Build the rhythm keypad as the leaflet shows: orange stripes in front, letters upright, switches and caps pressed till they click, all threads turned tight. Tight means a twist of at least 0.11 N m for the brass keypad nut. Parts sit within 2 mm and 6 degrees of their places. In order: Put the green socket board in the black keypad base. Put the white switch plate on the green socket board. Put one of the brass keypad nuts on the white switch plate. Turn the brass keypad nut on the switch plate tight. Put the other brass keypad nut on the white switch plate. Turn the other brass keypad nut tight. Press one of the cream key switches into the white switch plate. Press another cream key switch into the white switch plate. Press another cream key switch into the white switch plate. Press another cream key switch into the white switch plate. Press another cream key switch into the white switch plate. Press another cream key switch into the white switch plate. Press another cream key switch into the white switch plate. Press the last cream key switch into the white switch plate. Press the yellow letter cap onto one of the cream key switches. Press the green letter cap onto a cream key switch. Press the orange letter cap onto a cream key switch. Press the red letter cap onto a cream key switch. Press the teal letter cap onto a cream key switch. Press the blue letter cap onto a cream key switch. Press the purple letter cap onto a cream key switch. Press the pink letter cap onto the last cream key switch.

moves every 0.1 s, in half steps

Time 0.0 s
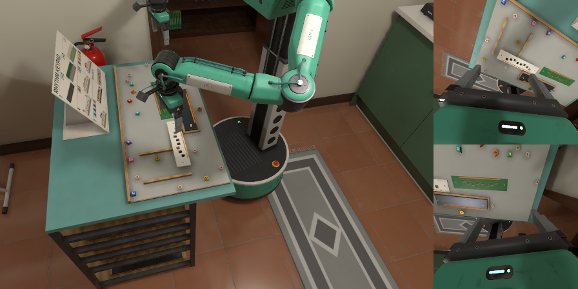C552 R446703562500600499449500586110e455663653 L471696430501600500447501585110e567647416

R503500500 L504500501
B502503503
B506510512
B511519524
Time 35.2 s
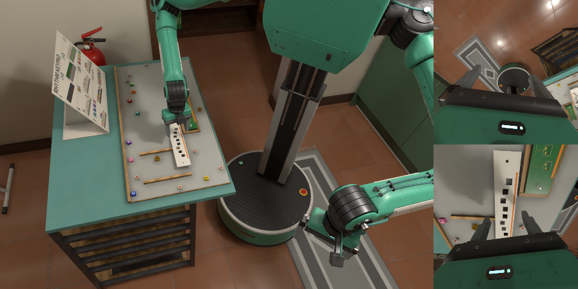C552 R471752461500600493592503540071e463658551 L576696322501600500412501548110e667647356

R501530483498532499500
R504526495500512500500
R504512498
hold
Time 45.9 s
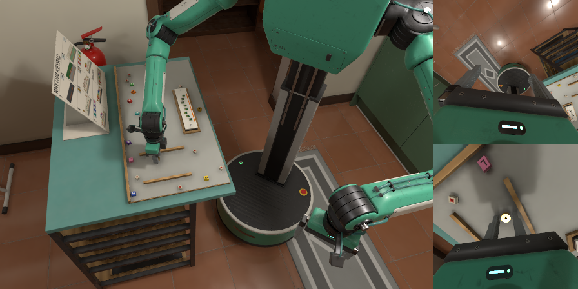C552 R452764437500600500509500600026e460670524 L576696322501600500412501548110e667647356

R504510501
hold
hold
R504500501
R504486501
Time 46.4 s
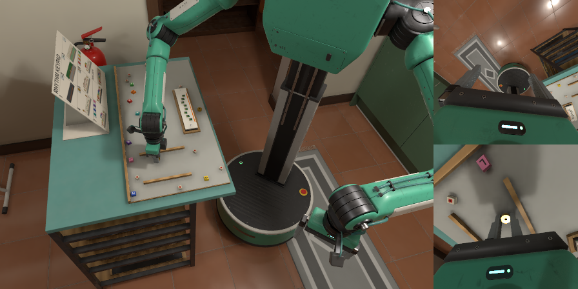C552 R452764437500600500509500600019e460670524 L576696322501600500412501548110e667647356

R505464504500498500500e495496494
R512438517500486500500e486480509
R526428535502472501500
R540450553500456500500
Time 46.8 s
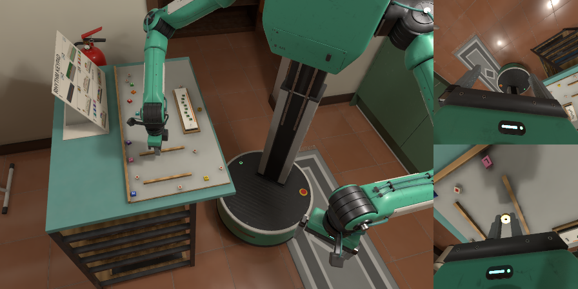C552 R454752440499600500498500600019e457663529 L576696322501600500412501548110e667647356

R551482569501442498500
R554498574500436500500
R556502575500434500500
R556502575502434501500
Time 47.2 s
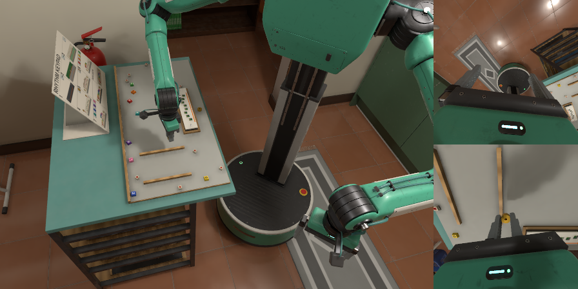C552 R465750456499600500452500588019e453653539 L576696322501600500412501548110e667647356

R556500575502436501500
R556500575500436500500
R555502572501436498500
R552508570500438500500
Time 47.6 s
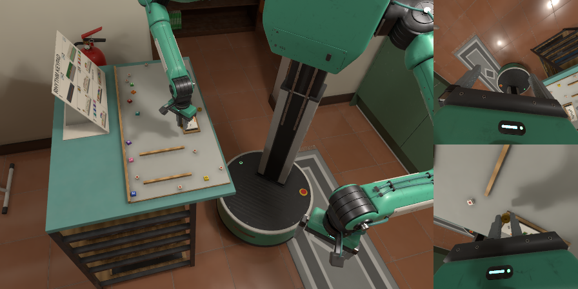C552 R476750470499600499419499559019e452644546 L576696322501600500412501548110e667647356

R547514564500446500500
R534524544502464501500
R519530522502482501500
R508520509
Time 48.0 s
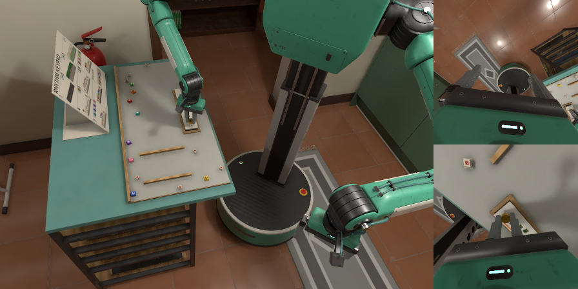C552 R484755481498600500404499526019e452643548 L576695322501600500412501548110e667647356

R505506504
hold
hold
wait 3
R503502500
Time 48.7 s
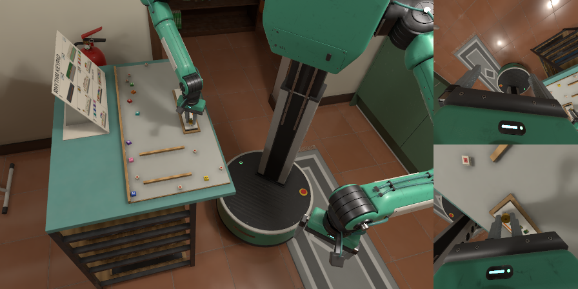C552 R484756482499600500404499526019e453643548 L576696322501600500412501548110e667647356

R503504500
R503506500
R504506501
R504508501
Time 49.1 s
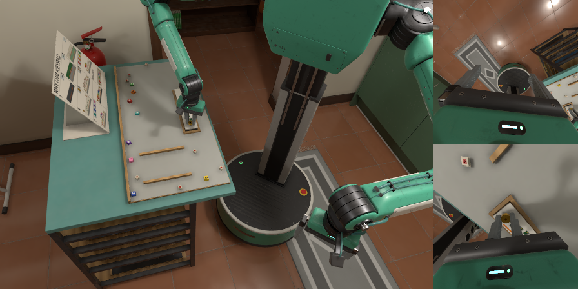C552 R484756481499600500404499527019e453644548 L576696322501600500412501548110e667647356

R504510501
R504510501
R503508502500506500500
R503506502500546500500
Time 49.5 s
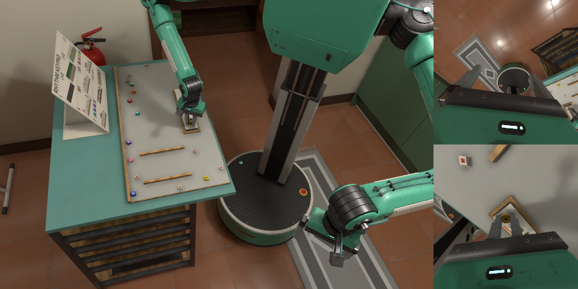C552 R484758481499600500404499528019e453645548 L576695322501600500412501548110e667647356

R502504501500588500500
R502504501500604500500
R502504501500608500500
R502504501499610502500e521522516
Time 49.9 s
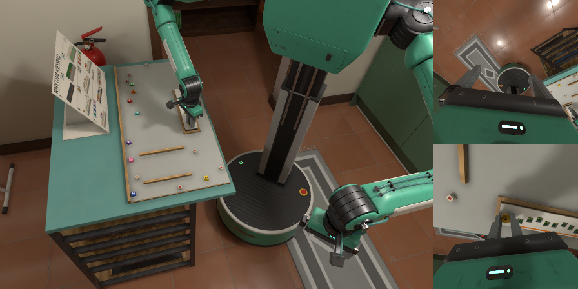C552 R484758481499600500448499586019e456647551 L576696322501600500412501548110e667647356

R500504500499610502500
R500504500499610502500
R500504500499608502500
R500504500499608502500
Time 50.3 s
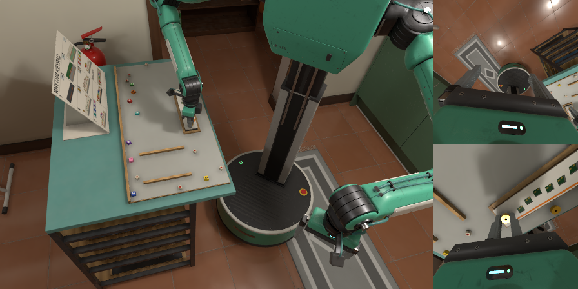C552 R484758482499600500529500596019e461651556 L576695322501600500412501548110e667647356

R500504500499608502500
R500504500499610502500e543534523
R500504500499610502500
R500504500499610502500
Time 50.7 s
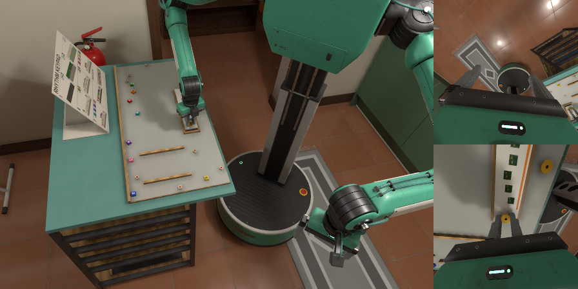C552 R484758482500600500590500543019e471657563 L576695322501600500412501548110e667647356

R501504498499608502500
R501504498499608502500
R501504498499610502500e582558515
R501504498499610502500
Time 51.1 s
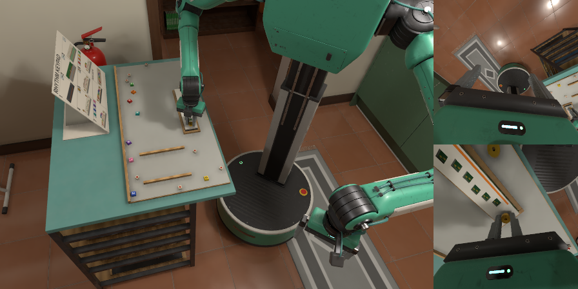C552 R484758482500600500592501462019e487666569 L576696322501600500412501548110e667647356

R500504497499610502500
R500502497499608502500
R501502496499608502500
R499502494498610503500
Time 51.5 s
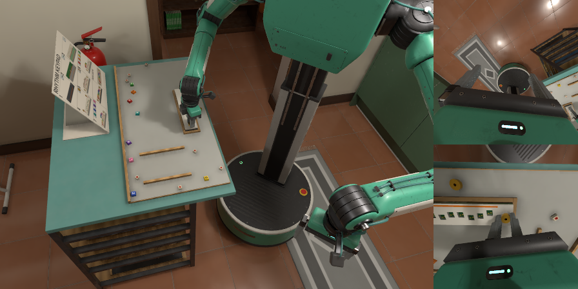C552 R484758483500600501534501406019e510678570 L576695322501600500412501548110e667647356

R499502494498610503500
R499502494497608500500
R499502494497608500500e555542454
R499502494498610503500e503522472
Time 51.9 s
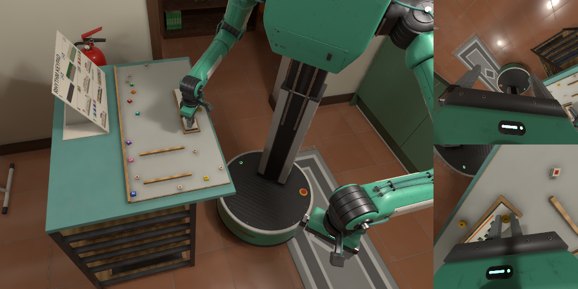C552 R485759483500600501453501412019e532687564 L576696322501600500412501548110e667647356

R499502494496610502500e481512483
R498502493497610500500e490514477
R498502493497602500500e520526460
R498502493496562502500
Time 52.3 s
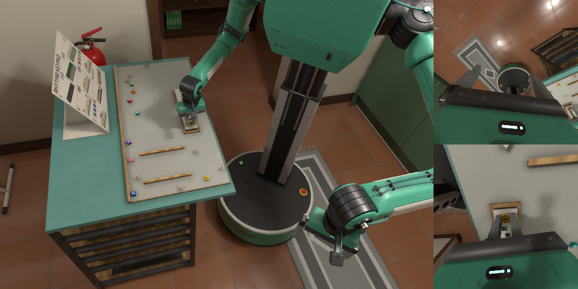C552 R485759483500600501404500474019e536689561 L576695322501600500412501548110e667647356

R498502493498522503500
hold
hold
R498502493496500502510
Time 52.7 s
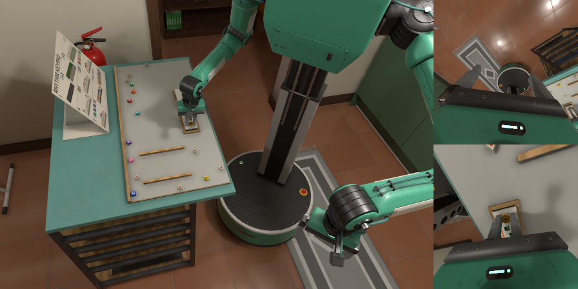C552 R485759483500600501401500483019e539690560 L576695322501600500412501548110e667647356

R498502493496500502508
R499502494499500502500
hold
R504500501499492502500
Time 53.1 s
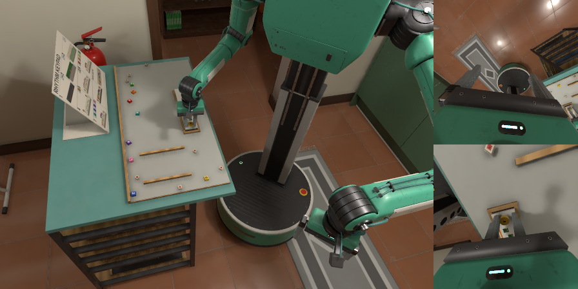C552 R484759481500600501401500483028e539690560 L576696322501600500412501548110e667647356

R504500501499452502500
R503500502502408501500
R502502504502390501500
R501502506500386500500
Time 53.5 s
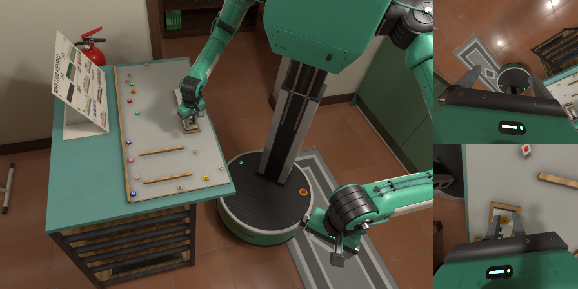C552 R484759481499600500427499432028e522683567 L576695322501600500412501548110e667647356

R500502503500386500500e358450508
R503502502502386501500
R503500502502386501500
R503500502500388500500
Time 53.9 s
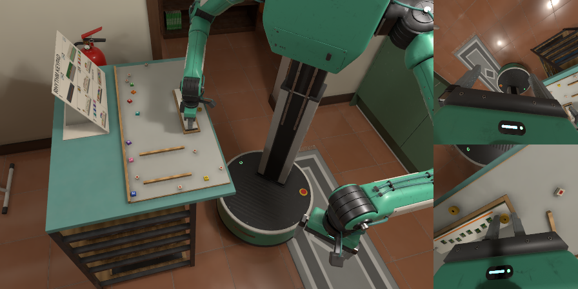C552 R484759482498600500506500400027e495671570 L576696322501600500412501548110e667647356

R503500502501388498500
R503500502501386498500
R502502504500388500500
R504502505500388500500
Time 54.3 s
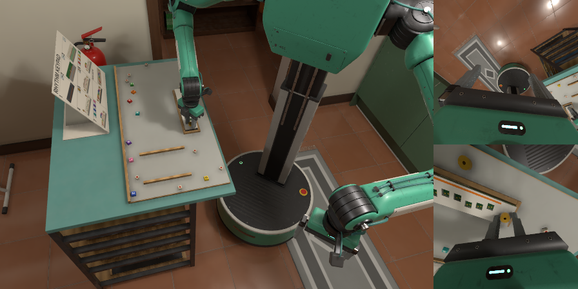C552 R484759481499600500580501440027e475660564 L576696322501600500412501548110e667647356

R505500504500388500500
R503500502501388498500
R503500502501388498500
R503500502500388500500
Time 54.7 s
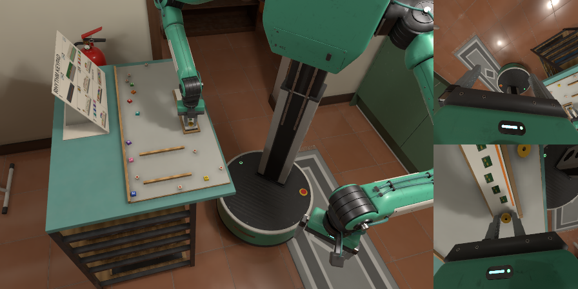C552 R484759481499600500597501523027e464653557 L576696322501600500412501548110e667647356

R505502504500388500500
R505502504500388500500
R505500504500386500500
R504500501501386498500
